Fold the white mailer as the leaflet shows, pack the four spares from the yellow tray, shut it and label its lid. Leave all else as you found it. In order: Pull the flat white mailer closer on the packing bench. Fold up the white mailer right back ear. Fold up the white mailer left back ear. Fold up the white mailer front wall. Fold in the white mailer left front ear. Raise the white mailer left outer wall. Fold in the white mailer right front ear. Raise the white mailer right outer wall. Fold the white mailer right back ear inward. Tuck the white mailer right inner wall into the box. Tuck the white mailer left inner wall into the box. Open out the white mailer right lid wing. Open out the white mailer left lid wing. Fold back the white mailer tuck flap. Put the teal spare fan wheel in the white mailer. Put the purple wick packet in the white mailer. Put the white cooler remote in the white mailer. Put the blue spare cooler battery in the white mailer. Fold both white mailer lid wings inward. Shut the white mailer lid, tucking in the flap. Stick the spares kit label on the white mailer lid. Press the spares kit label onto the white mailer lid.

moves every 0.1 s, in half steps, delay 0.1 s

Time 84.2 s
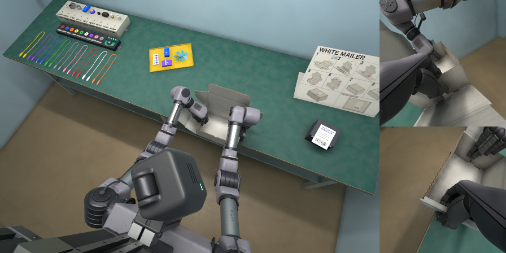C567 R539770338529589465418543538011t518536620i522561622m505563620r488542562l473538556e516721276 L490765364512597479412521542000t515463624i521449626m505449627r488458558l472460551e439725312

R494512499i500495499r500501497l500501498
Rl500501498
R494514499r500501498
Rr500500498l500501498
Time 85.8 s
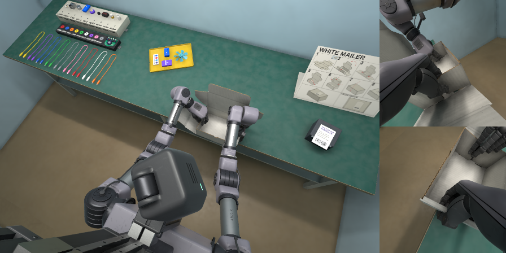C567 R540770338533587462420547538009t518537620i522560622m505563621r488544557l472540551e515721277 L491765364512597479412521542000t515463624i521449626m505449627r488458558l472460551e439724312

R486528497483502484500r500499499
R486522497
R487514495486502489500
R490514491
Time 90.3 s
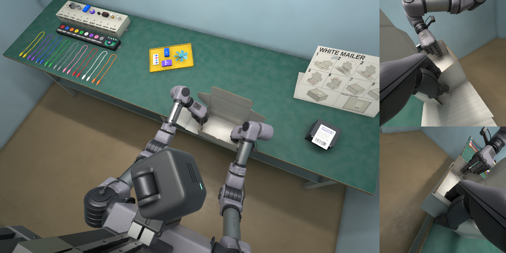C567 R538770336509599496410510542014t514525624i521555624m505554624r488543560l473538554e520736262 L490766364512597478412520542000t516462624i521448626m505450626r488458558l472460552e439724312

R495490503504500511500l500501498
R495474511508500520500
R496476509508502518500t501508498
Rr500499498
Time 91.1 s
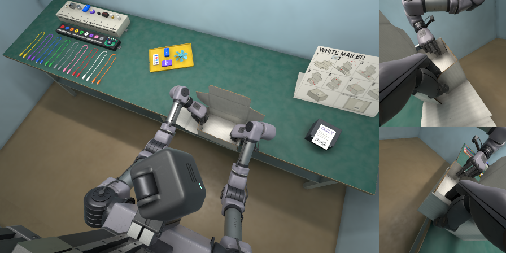C567 R537767337501600499409501542020t515519625i521554625m505553624r488543559l472540553e523735262 L489766365512597478411521542000t515462624i521448626m505450626r488458558l472460552e438724313

hold
hold
hold
hold
hold
hold
hold
hold
hold
hold
hold
hold
hold
hold
Lt501493498m500504498
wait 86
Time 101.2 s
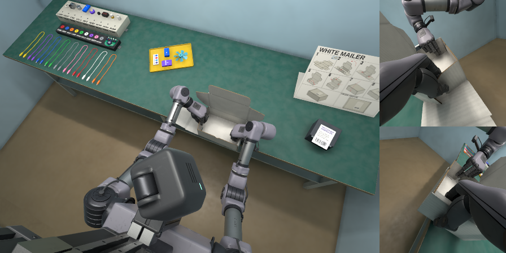C567 R537767337501600499409501542020t515519625i521554625m505553624r488543559l472540553e523735262 L489766365512597478411521542000t516462624i521448626m505450626r488458558l472460552e438724313

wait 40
Lt501493498i499506498m500503499
hold
hold
hold
hold
hold
R500504498500504500500 L497512493496502501500
R499508496498506500500 L497508493496504501500
R499510496496506499500 L499506494496506501500
R499512496495506497500 L504502493
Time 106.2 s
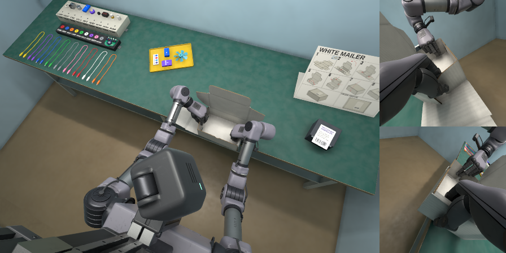C567 R537768337502600498410503543019t515519625i521554625m505553624r488543559l472540552e522735263 L489766365512597477412521543000t516462624i521448626m505450626r488458558l472461552e439723313

R498510498493504494500 L508502492
R497508497491502494500 L510502490498502502500
R498504500492502492500 L512504491
R498506502494502492500 L512506491
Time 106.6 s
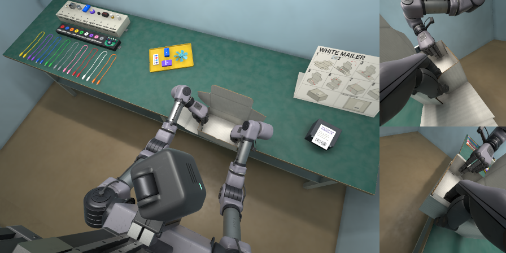C567 R538770336507599493411509545017t514522625i521554625m505553624r488543557l472540552e520735264 L491765364511597476413521544000t515463624i521448626m505450626r488458558l472461552e440722313

R498504502495500497500 L506512491
R498502502 L499518494t502492498i500504498m500505497
L497518495
hold
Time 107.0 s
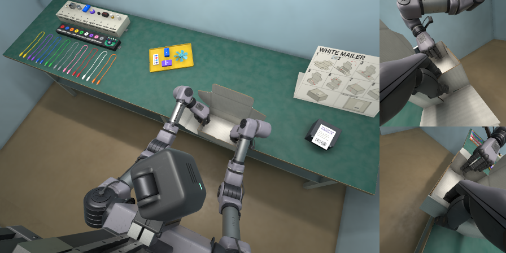C567 R538770336510599489412514545015t515523624i521554625m505553624r488543557l472540552e519733265 L493765363511597477413521545000t515463624i521449626m505449627r488458558l472461551e441722312

L497516493
hold
R496500499498502500500
R498502502488504491500
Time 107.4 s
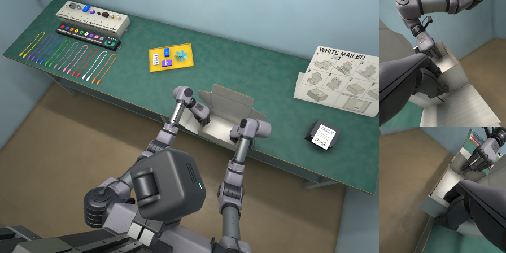C567 R538770336510599489412514545015t515523624i521554625m505553624r488543557l472540552e519733265 L493766363512597478413520545000t515462624i521449625m505449627r488458558l472460551e441723312

R500504502477504482500
R500504502472504479500
R496504501470504481500t500505499m500499499
R498504500475504484500t500504500
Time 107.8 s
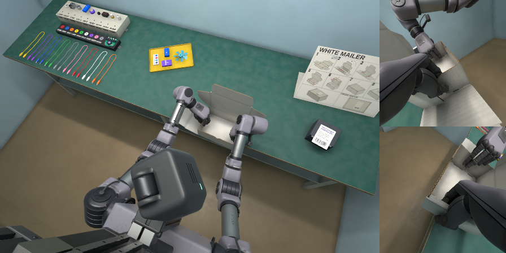C567 R539771336519596477415528545011t516528623i521554625m505553624r488543557l472540552e517730269 L493766363512597478413521545000t515462624i521449625m505448627r488458558l472460551e441723312

R498506498484504488500
R501506494488502491500 Lt503493498m500507496l500500501
R504508493488502491500t499507499
R504508493487502493500
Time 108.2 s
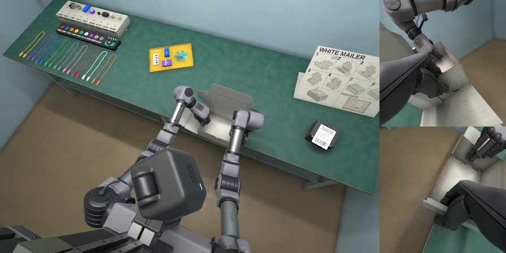C567 R540771336524591467418537543017t516525624i521556625m505557625r488543557l472540552e516726273 L493766363511597478413520545000t515462624i521449625m505448627r488458558l472460551e441723312

hold
hold
Rt498510499i500495498m500491497r500499501l500500501
Rt500521495i499490496m500486494
Rt501533488i499483492m500480490
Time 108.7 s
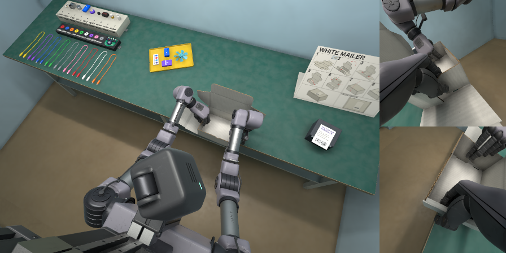C567 R540770336526590466419539543017t516525623i521557625m505558625r488543557l472540552e516725273 L493766363511597478413520545000t515463624i521449625m505449626r488458558l472460550e441722312

Rt502533487i499482492m500478488r500499500
Rt501526491i498481491m500477487l500500499
Rt501524491m500476486r500499499
hold
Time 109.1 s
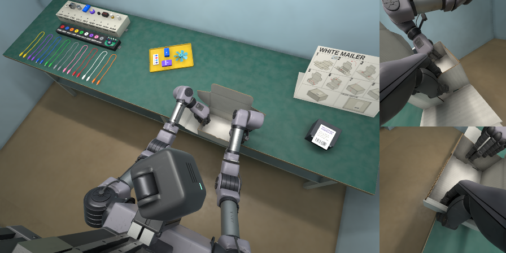C567 R540770336525591466418538543008t517534621i521555625m505558626r488544557l472540552e517726273 L493766363511597478413520545000t515463624i521449625m505449626r488458558l472460550e441722312

Lt503492498i500503499
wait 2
R499512494487502487500
R497516493483504484500t500523492r500499499l500500499
R494518492482504481500
